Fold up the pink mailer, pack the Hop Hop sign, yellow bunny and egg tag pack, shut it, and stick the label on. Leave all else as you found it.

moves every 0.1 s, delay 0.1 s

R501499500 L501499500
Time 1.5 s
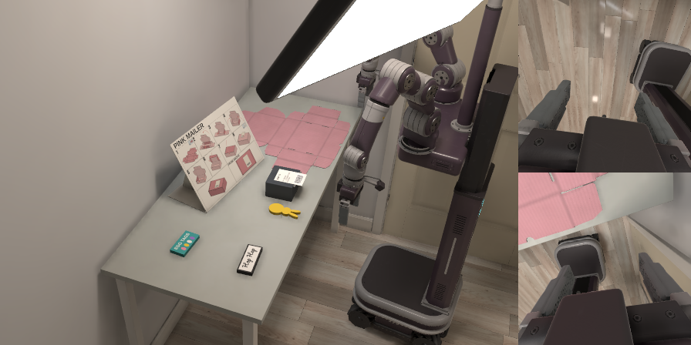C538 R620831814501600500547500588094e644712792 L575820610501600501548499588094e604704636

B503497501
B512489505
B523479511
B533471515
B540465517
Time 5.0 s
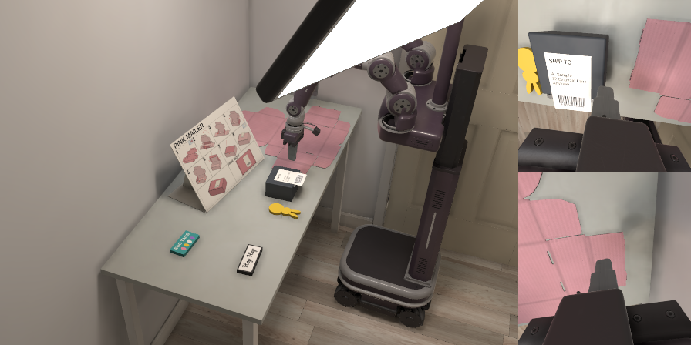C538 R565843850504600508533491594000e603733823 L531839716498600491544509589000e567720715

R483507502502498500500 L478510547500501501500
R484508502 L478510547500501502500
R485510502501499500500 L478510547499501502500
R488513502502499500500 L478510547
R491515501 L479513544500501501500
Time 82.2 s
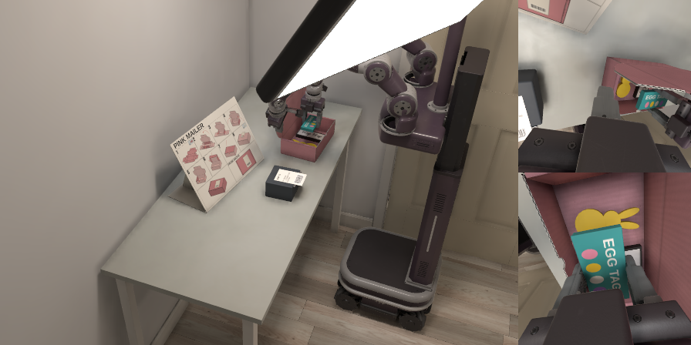C538 R557841780501600501410500543056e598726781 L517822742511591540540459582000e562724710

L496498507500499501500
hold
R501499500
R501502501
R501515502
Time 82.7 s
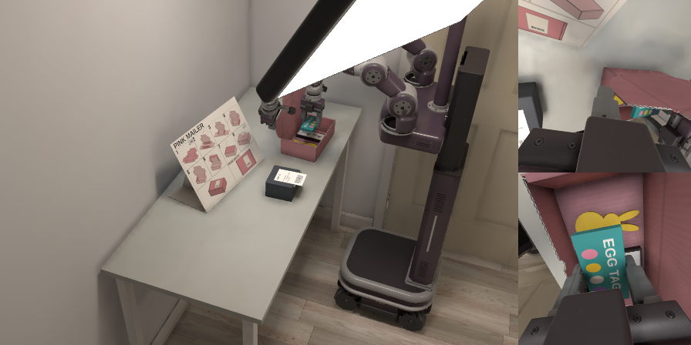C538 R557841780500600500410500543056e598727782 L514821744510591540539459582000e562725710

R502528503500501500500
R501536502
R501536501
R501526500
R501514500
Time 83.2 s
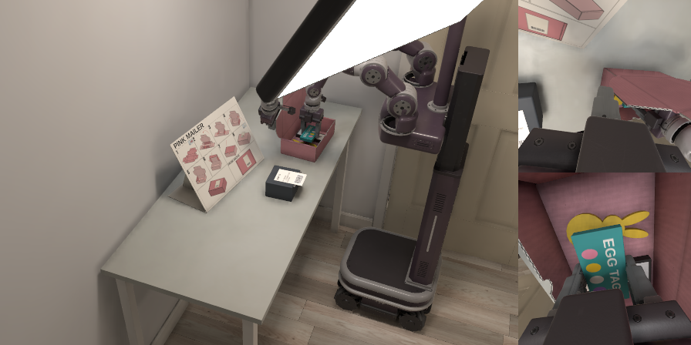C538 R558856781501600500410501544056e594738782 L514822744510591540539459582000e562725710

R501506500
R502504501500500501512
hold
hold
hold
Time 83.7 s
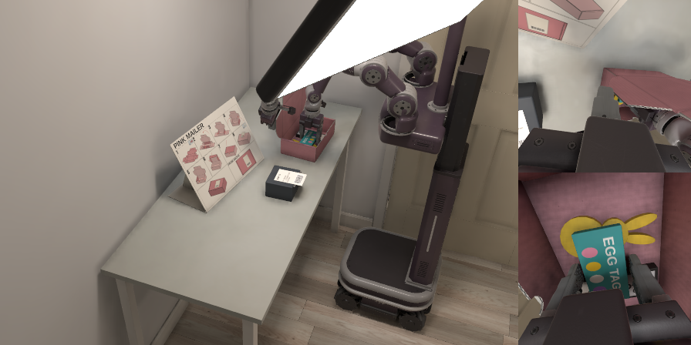C538 R558860781500600500410500544068e593742782 L514822744510591540539459582000e562725710

hold
R501499500
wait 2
R501489500
R501479501
R501473501
R502471500
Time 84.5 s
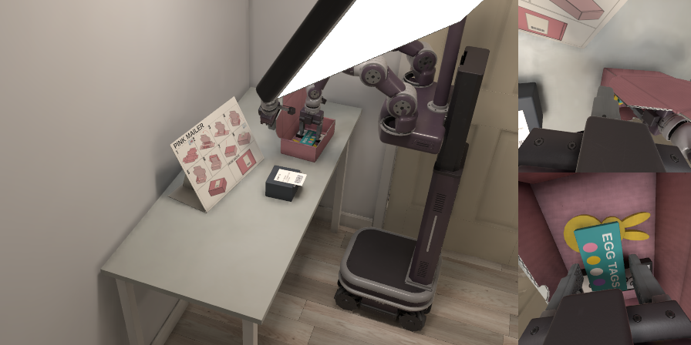C538 R558853781500600500410499544068e594736782 L514822744510591540539459582000e562725710

R501469500
R502468500499502500484
R506462498498508501500
R511457496496515503478
R511455497494521504500
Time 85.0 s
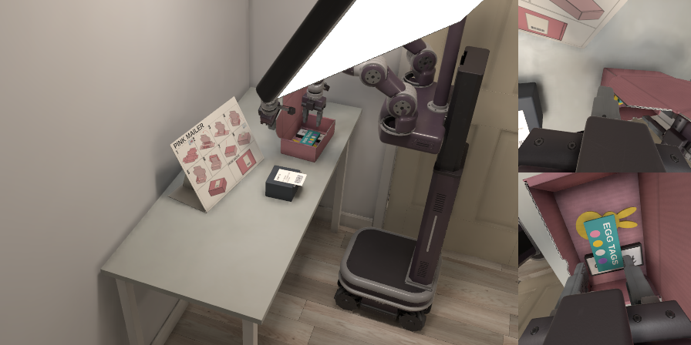C538 R560834780496600498416498554037e603719782 L514822744510591540539459582000e562725710

R508456499493525504486
R503458500492527504500
R499459502491528504486 L501499500
R495460504490528503500
R493461505489528503492
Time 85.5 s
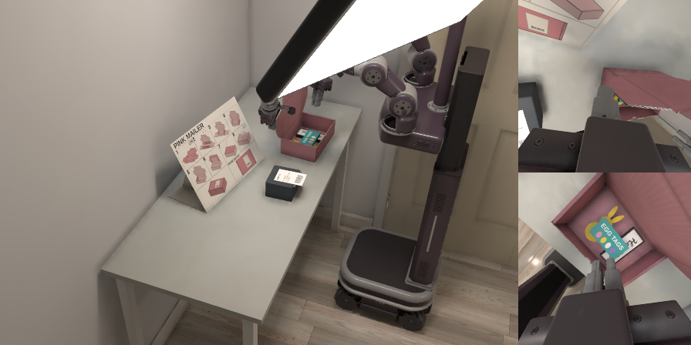C538 R560811780484598488452504588008e616703786 L514822744510591540539459582000e562725710

R491462506489527502500
R489463506489527502500
R485466508489527502500
R483469509488526501500
R478472511487526501500
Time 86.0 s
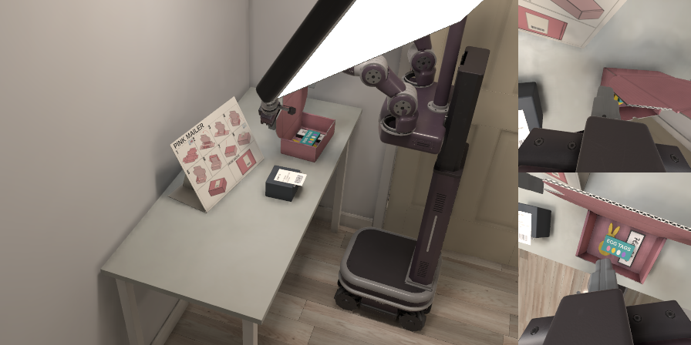C538 R553792784472593479501523597000e624696790 L514821744510591540539459582000e562725710

R473476513487526501500
R466484516487525501500
R463490517488523501500
R476496511493515501500
hold
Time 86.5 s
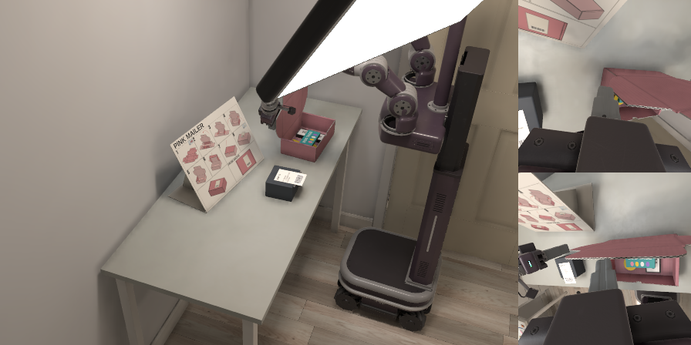C538 R536785791461588474540542582000e619700794 L514822744510591540539459583000e562725710

hold
hold
hold
hold
R500500501
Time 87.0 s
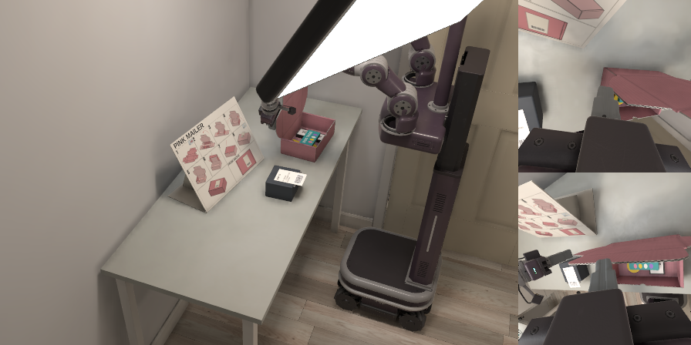C538 R536785791460588474540542582000e619700794 L514822744510591540539459582000e562725710

hold
hold
hold
R501504500
R500508500
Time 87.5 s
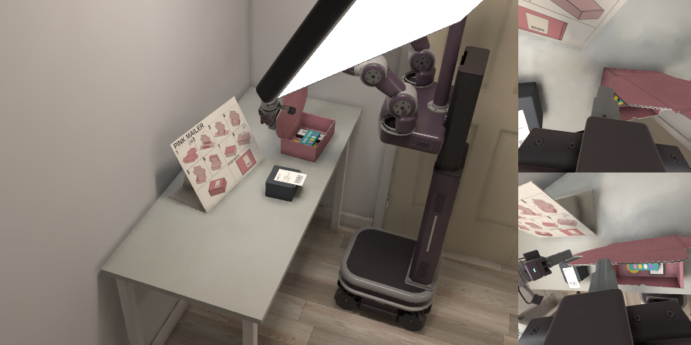C538 R536785791460588474540542582000e618700794 L514821744510591540539459582000e562725710

R499509500
R500509500
R504506498499499500500
R508503496
R511503496500500500500
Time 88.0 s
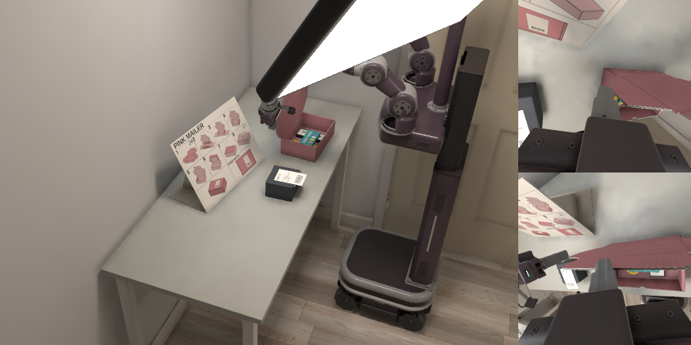C538 R536789791460588473539543582000e617701795 L514822744510591540539459582000e562725710

R512504496
R512506495
R513507495
R515510494
R516513493500499498500
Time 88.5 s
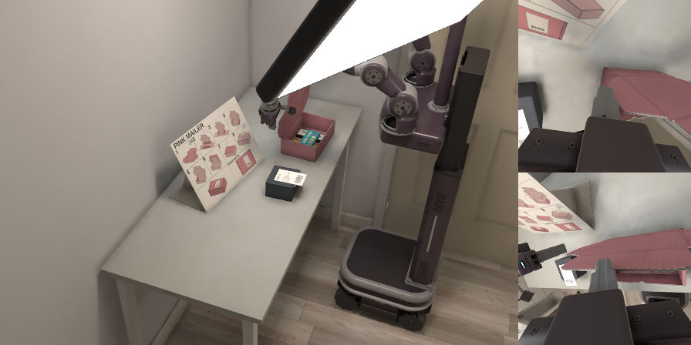C538 R542790788460588473539543581000e620699793 L515821744510591540539459582000e562725710

R518519492499499496500
R519525492498498495500
R516530493498498495500
R512529495499498495500
R509527496499497495500
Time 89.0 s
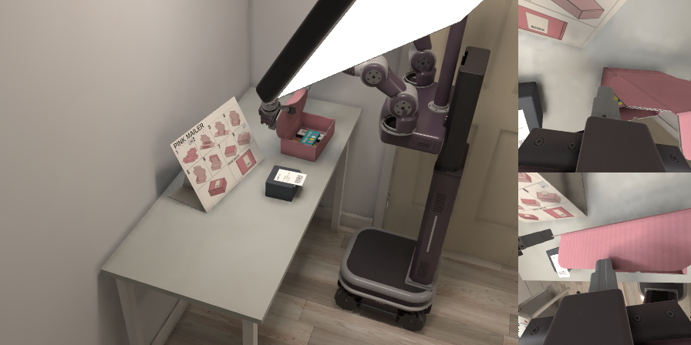C538 R551801784466589470540543581000e620701793 L514822744510591540539459583000e562725710

R506526498499497496500
R501526500498498496500
R497524502498498496500
R497515503
R500502501
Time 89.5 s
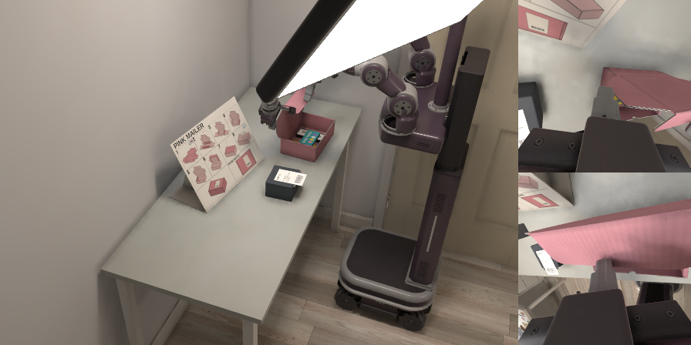C538 R551813784474590465539543582000e612709795 L514822744510591540539459583000e562725710

R503479500502502503500
R504460501503503506500
R504456511503503505500
R505464523502502503500
R509481537500500500500
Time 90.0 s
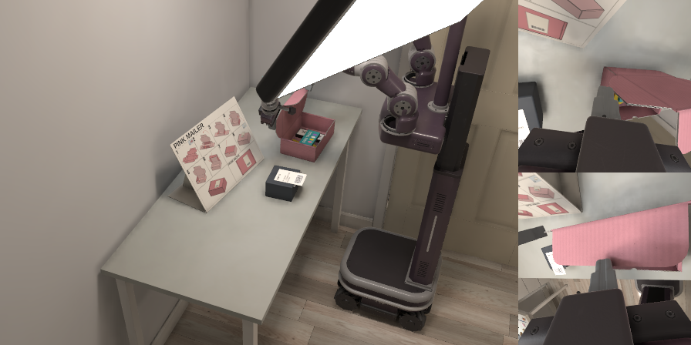C538 R552797788466589470539542582000e623699794 L515821744510591540539459582000e562725710

R515495546499499498500
R518501549499499497500
R519502549500499497500
R520502550500498496500
R519504549500498496500
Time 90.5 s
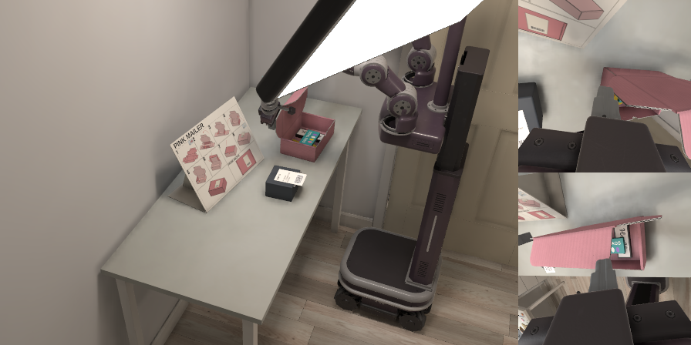C538 R560796811471590468539542582000e625699804 L514821744510591540539459582000e562725710

R512513546
R504524541500500498500
R496534534
R490540527
R487542516
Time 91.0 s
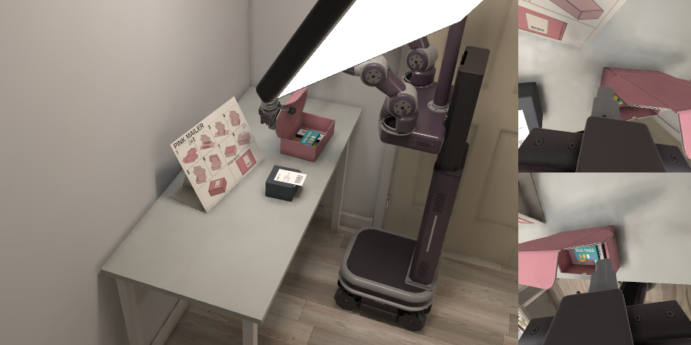C538 R562811834475591466540542582000e619713821 L514821744510591540539459583000e562725710

R487539507
R492524501
hold
hold
R501499500
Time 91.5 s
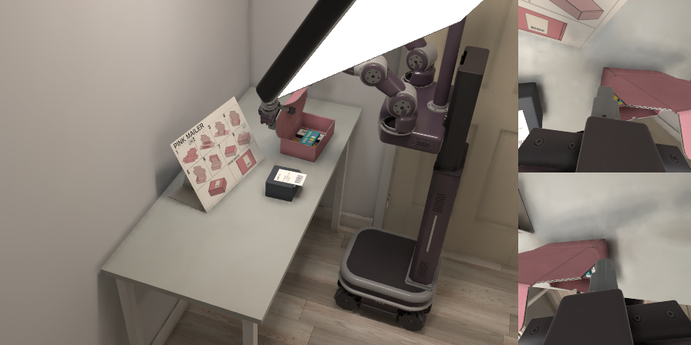C538 R558822836475591467540541582000e614722824 L514821744510591540539459583000e562724710

R500499500 L501499501
R498499495 L503499506
R497499489 L506499510500501500500
R500499487 L509499509
R504499488 L510499505500501500500
